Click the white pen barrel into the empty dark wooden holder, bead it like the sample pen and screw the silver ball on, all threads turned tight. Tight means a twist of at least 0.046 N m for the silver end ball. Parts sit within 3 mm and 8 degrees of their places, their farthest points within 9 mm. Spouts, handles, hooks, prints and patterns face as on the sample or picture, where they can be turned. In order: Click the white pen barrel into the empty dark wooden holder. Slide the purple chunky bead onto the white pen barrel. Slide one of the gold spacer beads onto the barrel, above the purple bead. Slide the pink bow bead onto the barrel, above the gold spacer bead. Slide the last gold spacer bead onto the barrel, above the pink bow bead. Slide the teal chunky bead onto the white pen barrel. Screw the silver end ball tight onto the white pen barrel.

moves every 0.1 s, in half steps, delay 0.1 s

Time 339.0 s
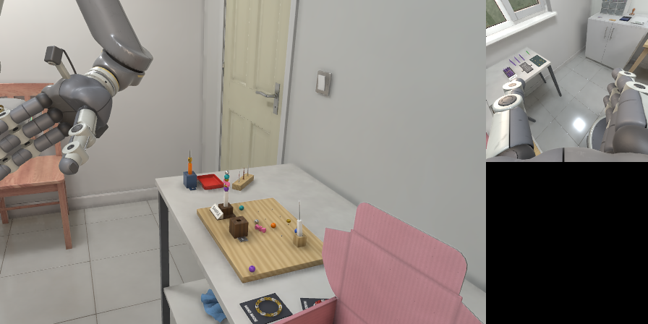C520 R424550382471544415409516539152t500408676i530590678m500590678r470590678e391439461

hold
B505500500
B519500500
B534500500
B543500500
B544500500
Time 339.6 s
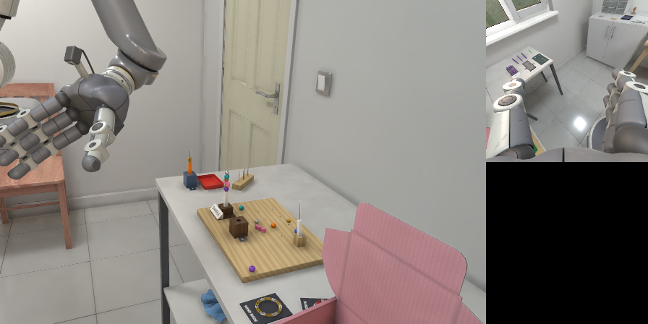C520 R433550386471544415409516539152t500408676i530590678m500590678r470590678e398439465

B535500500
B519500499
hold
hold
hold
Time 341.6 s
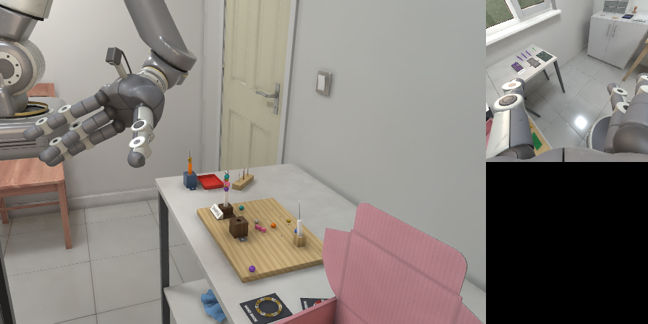C520 R444550391471544415410516540152t500407676i530623658m500590678r470623658e411439471

R508502508501504491500t500512500m500488500
R514504513499508483500
R519506520498514475500t500510499m500490499
R524510525500516470500t500508499m500490499
R526510526501516467500t500507500m500489500
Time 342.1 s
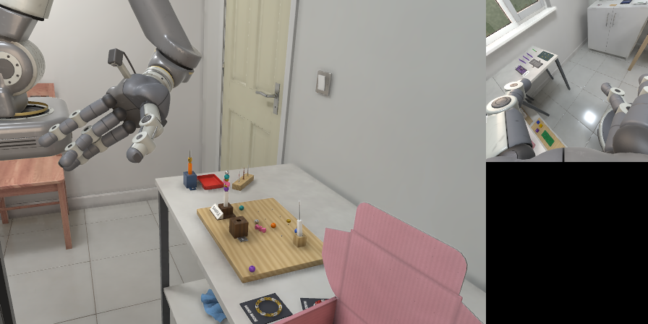C520 R448552396471549418418532548130t500421676i530624657m500574678r470624657e412439472

R524508525499518468500t500507500m500488500
R524508525499518468500t500507500m500487500
R526508524501518467500t500507500m500488500
R526508524502518469500t500508500m500488500
R526508524502518469500t500508499m500488500
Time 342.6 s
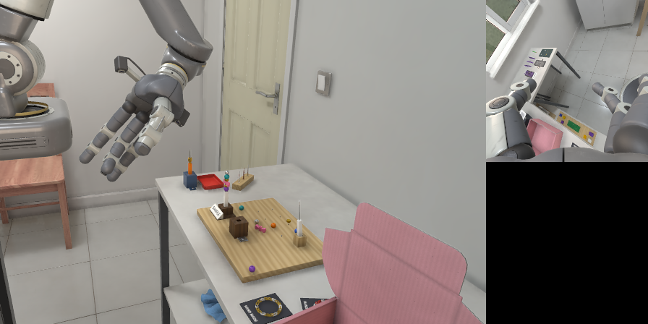C520 R455555403474557422441555560102t500431676i530624657m500557678r470624657e412440472

R524510525502520469500t500509500m500488497
R524508525502520469500t500509500m500488492
R524508525503520471500t500510500m500488487
R524508525503520471500t500510500m500488485
R526510524503522471500t500510500m500489489
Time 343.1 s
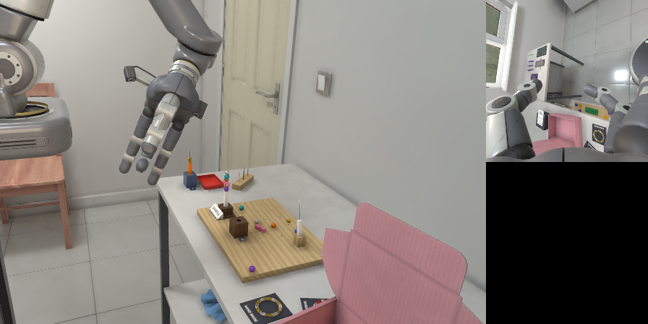C520 R461557409477564427469566568074t500442676i530624657m500539668r470624657e412440473

R526510524503522471500t500509498m500490494
R524508525503522472500t500512491m500490499
R524508525505522472500t500512487m500495500
R524508525505522472500t500512484m500495500
R524508525505524472500t500511488
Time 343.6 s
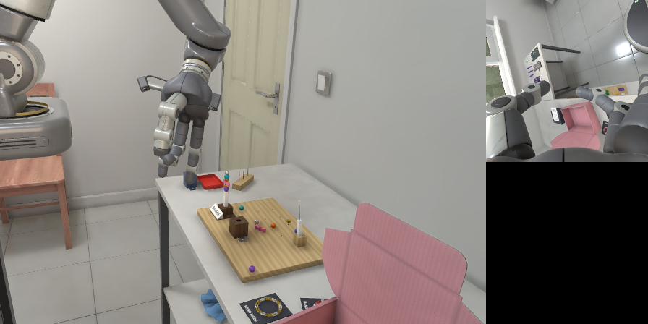C520 R468560416481572434504568573043t500459667i530624657m500525660r470624657e413440474

R526510526505524472500t500509493
R526510524505524472500t500507498
R524508525506524473500t500506500
R524508525506524473500t500505501
R524510525506524473500t500504500i500499501m500498499r500499501
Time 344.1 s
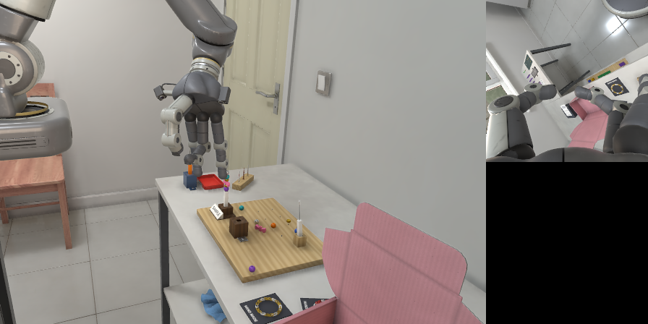C520 R476563424487580442542558570028t500472658i530624657m500523660r470624657e413440474

R524510525507524475500t500505499i500498502m500494498r500498502
R524508526509524475500t500500499i500500501m500498499r500500501
R524508526509526475500t500501500i500501500m500502500r500501500
R526508524509526476500m500504501
R526510524511526476500
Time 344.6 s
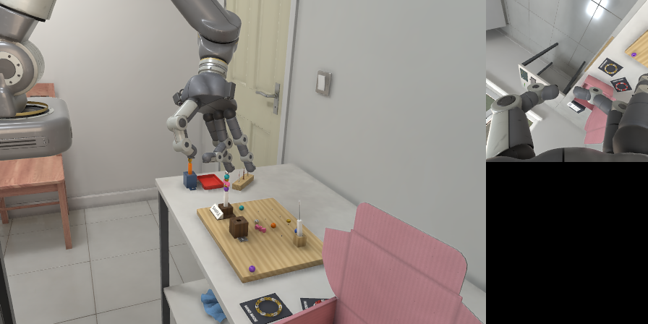C520 R483565431493586450570540559025t500474657i530625657m500522659r470625657e414441475

R524510525511526476500
R524508525509526476500
R524508525509526476500
R526510524512526477500
R526510524514526477500
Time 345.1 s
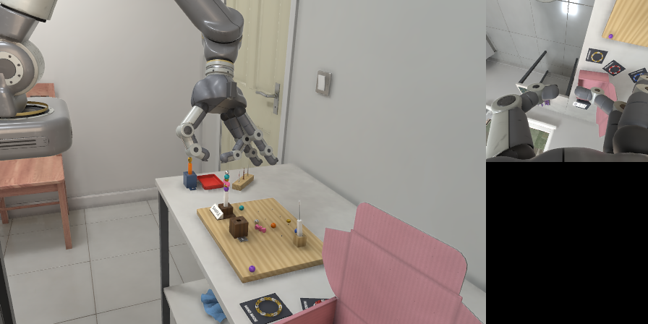C520 R490568438502591459589517541026t500474658i530624657m500523660r470624657e415441475

R524510525514526477500
R524508525515526478500
R524508526515526480500
R526510526515526480500
R524510525515526480500
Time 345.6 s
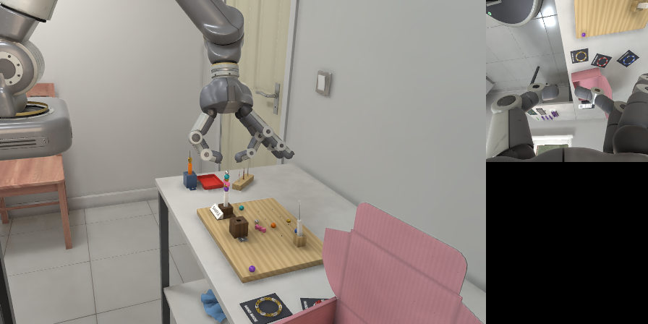C520 R498571445511595470598494517026t500474658i530624657m500523660r470624657e415441475

R524510525515526480500
R524510525517526479500
R524512526517526479500
R524510526518526481500
R524510526521526482500
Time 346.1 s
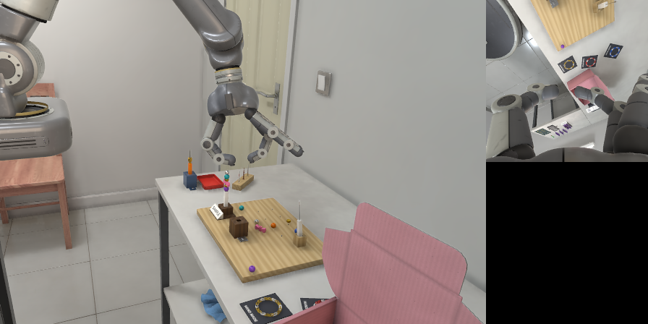C520 R505574453523595480596475489026t500474658i530624657m500523660r470624657e416442475

R526510526521526482500
R526512524521524482500
R524510526521524482500
R524510526523524482500
R524510525523524483500
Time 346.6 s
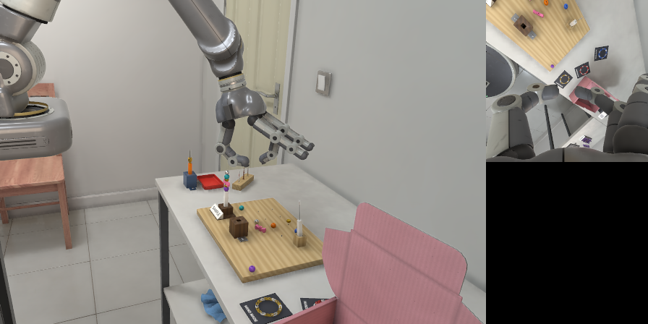C520 R511577459533594491587466464026t500474658i530624657m500523660r470624657e418442474

R523512523523524483500
R524512525525522483500
R524514525526522484500
R522516521526522484500
R522514521524518485500
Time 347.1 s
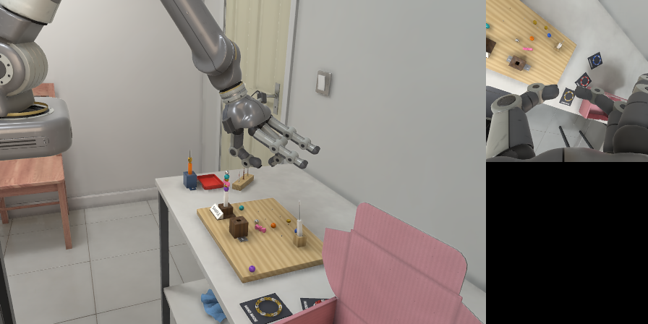C520 R519581467548588504568466435026t500474658i530624657m500523660r470624657e422444464

R519512518523516488500
R518514516523516488500
R518514516523514488500
R517516514525514487500
R517520514528516488500
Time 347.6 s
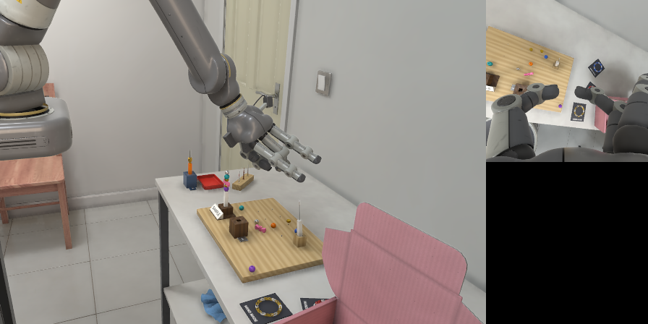C520 R524585472559580513553475419026t500474658i530624657m500523660r470624657e427450443

R520522515531516487500e523560388
R522526515532514484500
R520528511530514485500
R513526505528510488500
R509520505522506490500
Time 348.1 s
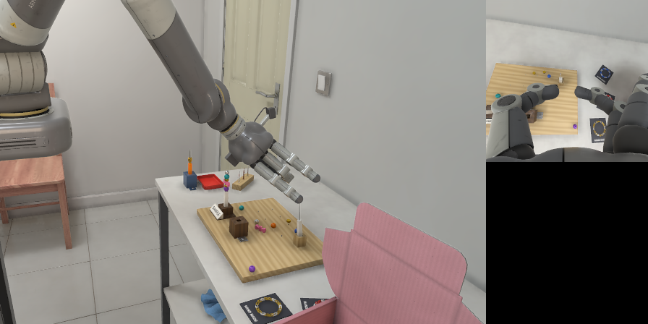C520 R530591475570567524539493408026t500474658i530624657m500523660r470624657e433469416

R503512503
hold
hold
hold
R500500500
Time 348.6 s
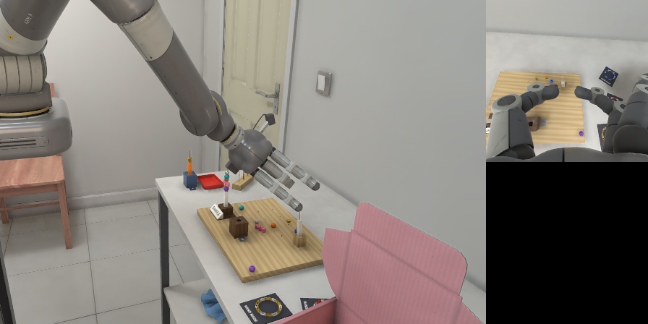C520 R530592475572564527538497407026t500474658i530624657m500523660r470624657e433475410

hold
hold
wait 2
R503512501500502500500
R503526503
R508548508
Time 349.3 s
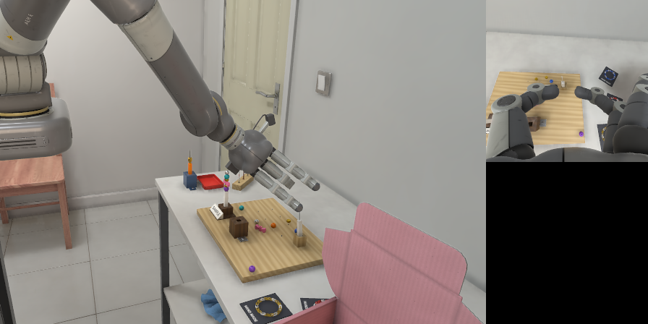C520 R531593475572564526537496407026t500474658i530624657m500523660r470624657e434475410

R511566510
R514576512
R518574512501500497500
R520566511
R522554510500500500500
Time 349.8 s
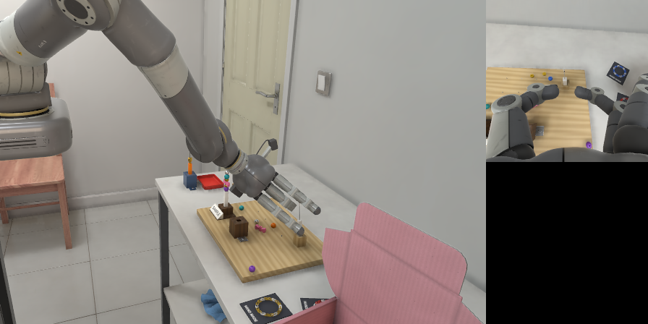C520 R534611478572564526537497407026t500474658i530624657m500523660r470624657e444492408

R519540509
R514528507
R507512501
hold
hold
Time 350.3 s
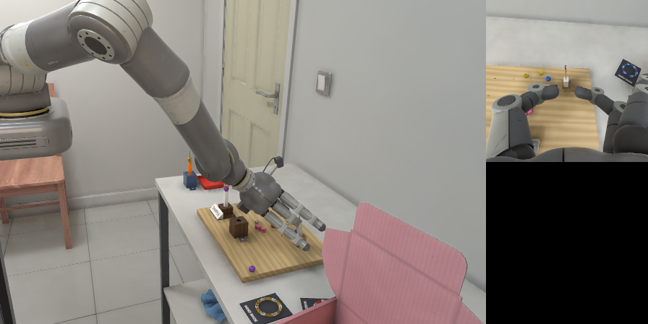C520 R539621480572564527537497407026t500474658i530624657m500523660r470624657e449502409

hold
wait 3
R508508503498500496500t500502500m500499500
R516516506498500494500t500505499i500498502m500494498r500498502
R526528510498500490500t500502499i500500499m500498499r500500499
R534534514497500488500t500505498i500498502m500493497r500498502
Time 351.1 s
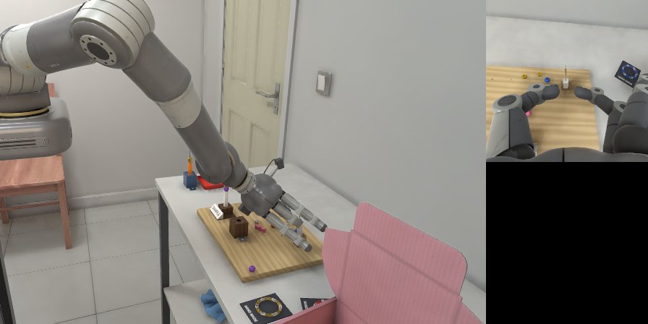C520 R541623481574562526537494407021t500477657i530624658m500521659r470624658e451508410

R529530511497500488500t500499501i500502498m500501502r500502498
R519520509499500492500i500504496m500502502r500505496
R508510503i500504496r500504496
Rr500502498
Ri500504496
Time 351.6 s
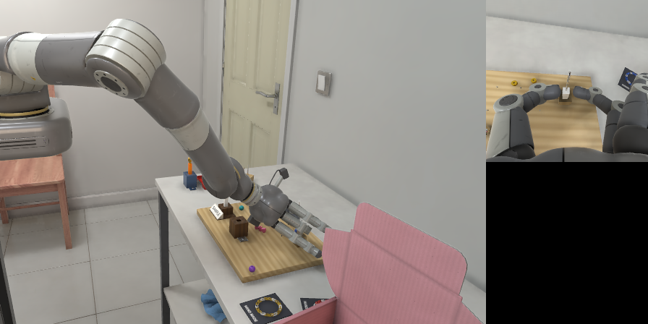C520 R547629483578557525537490407021t500477658i530622660m500521660r470624657e454517411

hold
Rt500505500i500503497m500496500
Rm500495500
Rt500505500m500495500
Rt500504500m500495500
Rt500503500m500495500
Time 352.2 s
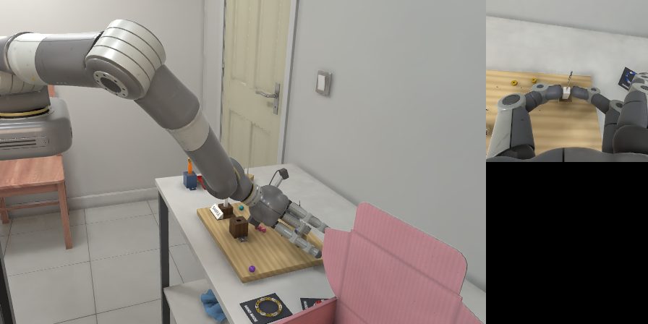C520 R547629483578557525537490407012t500481658i530621661m500516660r470625657e454517411

Rt500503500m500495500
Rt500499500m500499500
Rt500505496i500502498m500490494r500497503
Rt500511492i500499501m500480487r500493506
Rt500517489i500495504m500474481r500493506
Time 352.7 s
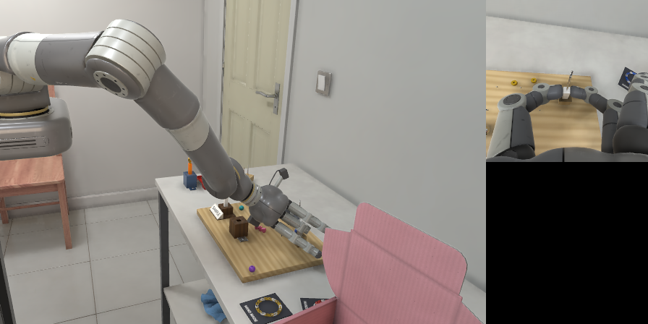C520 R547629483578557525537490407007t500483658i530620661m500513660r470624658e454517411

Ri500493505m500476483r500492506
Rt500517491i500492506m500475484r500492506
Ri500492505r500492506
Ri500492505r500492505
Rm500474483r500492505
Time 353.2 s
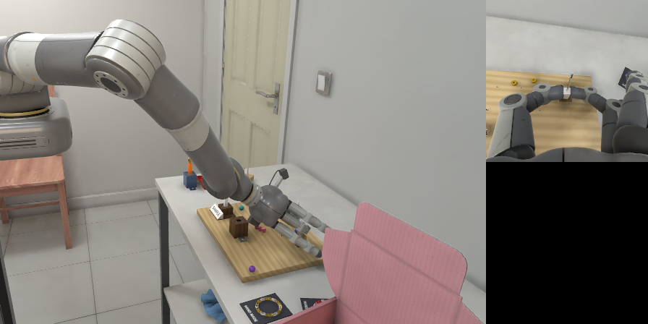C520 R547629483578557525537491407005t500484657i530608670m500512659r470611668e454517411

Ri500493504r500492505
Ri500493504r500492505
Rr500492504
R500498500i500495502r500495502
R501486502
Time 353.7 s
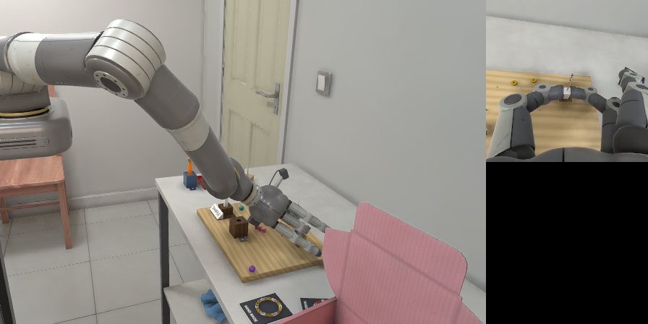C520 R547629483578557525537490407005t500484657i530600674m500512659r470600674e454517411

R498472501i500497501r500496501
R496452502i500497501r500496502
R492436501
R465440509499500503500
R436456514500500504500e477448492
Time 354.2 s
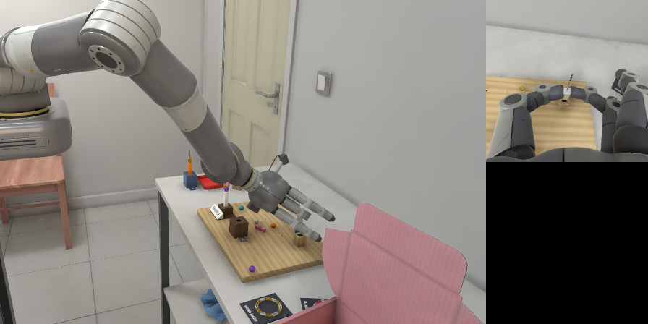C520 R545617483578557525536490407005t500484657i530595676m500512659r470595676e452507411

R415476521502500506500
R405492521502500506500
R401500523501500508500
R401502523501500508500
R411502521502500506500
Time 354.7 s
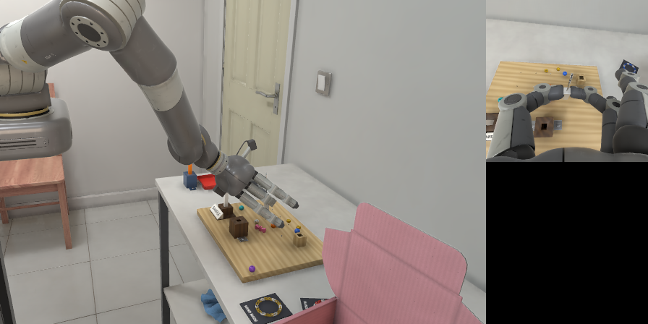C520 R518613490574562526537494407005t500484657i530595676m500512659r470594677e446497408

R425506517502500506500
R451512512
R475516508
R489512505501498502500
hold
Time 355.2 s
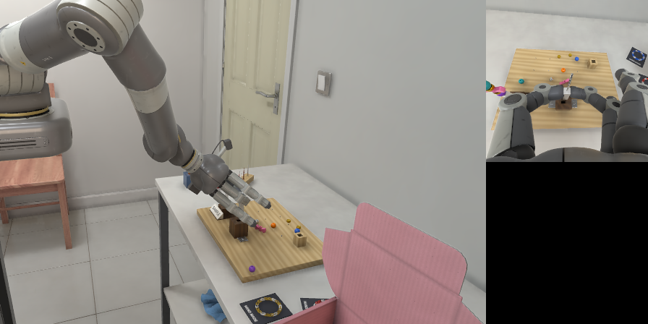C520 R506615493573564526537496407005t500484657i530595676m500512659r470594677e446499407

hold
R502500499
hold
hold
hold
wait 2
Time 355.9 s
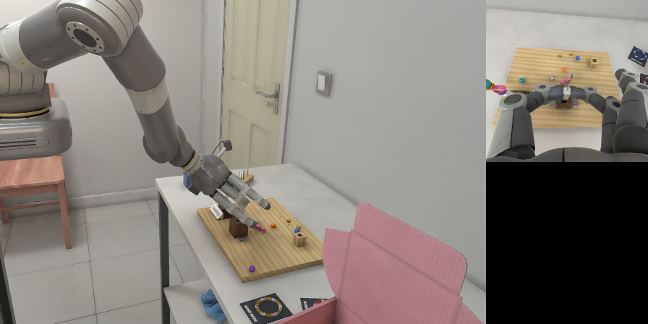C520 R506616492572564527537497407005t500484657i530595676m500512659r470594677e446499407

R500502500
R498506501499500503500
R499510503498500505500
R499512503
R500512500
R500510500498500501500
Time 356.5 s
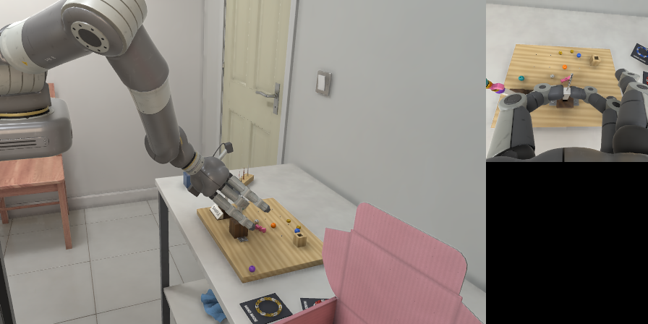C520 R505618493571566526538497407005t500484657i530595676m500512659r470594677e448500408

R500510500
R500512500
R500512500
R500510500
R498510501
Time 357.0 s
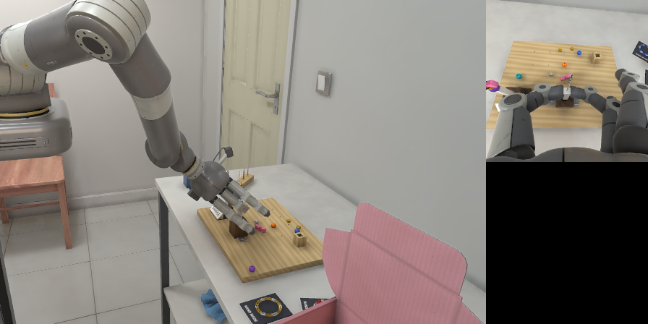C520 R506621493570566526538496407005t500484657i530595676m500512659r470594677e449503409

R498512501
R500512500
R500512500
R500512500
R500512500
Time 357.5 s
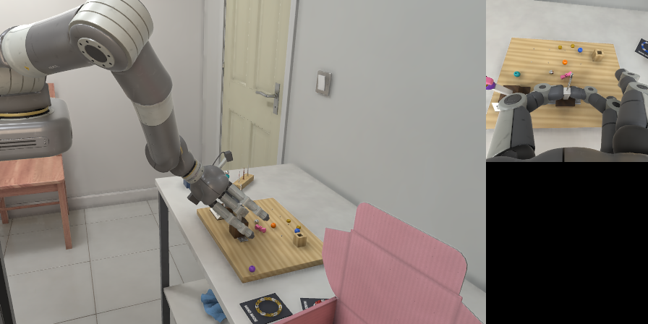C520 R505624493570566526538496407005t500484657i530595676m500512659r470594677e450506408

R500512500
R500512500
R500514500
R500514500
R500514500
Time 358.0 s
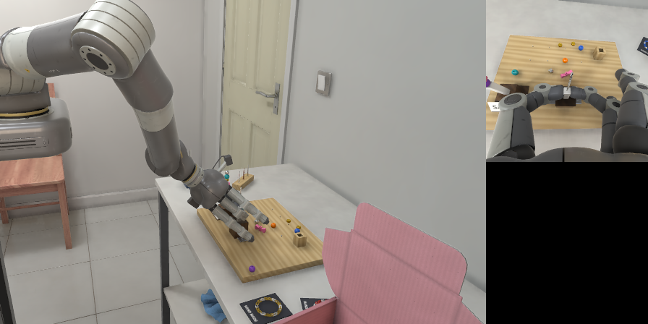C520 R505627493570566526538496407005t500484657i530595676m500512659r470594677e450509408

R500514500
R500514500
R500514500
R500516500
hold
